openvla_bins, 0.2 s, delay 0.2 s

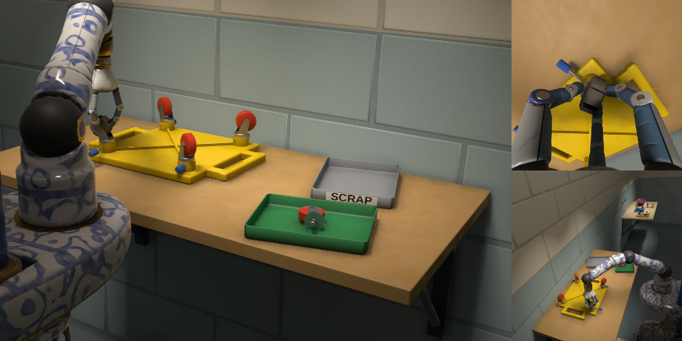R -412 -129 1841, -3 94 33, 21 -32 92, 33, tips 0 -31 147, 18 11 147, -18 12 148. Base. Camera 595, 3 -94 -33

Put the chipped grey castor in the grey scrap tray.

128 128 128 128 128 128 24 128 139 124 115 120 121 140 121 120 128 128 128
